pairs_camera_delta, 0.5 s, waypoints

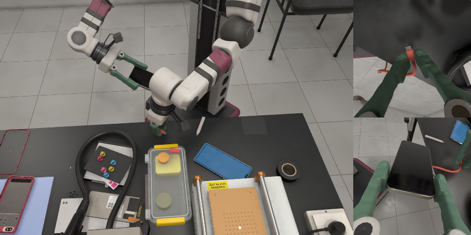R -126 -136 940, 83 49 27, -26 77 -59, 71. L -52 34 877, -12 55 82, -50 68 -53, 9. Camera 755, 0 -61 -79

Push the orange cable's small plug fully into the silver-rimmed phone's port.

R: position x=+0 y=-1 z=+0 rotation rx=-0.1 ry=+0.1 rz=-0.1 grip=-10 | L: position x=+32 y=-26 z=+7 rotation rx=-3.1 ry=+23.4 rz=+32.7 grip=-9
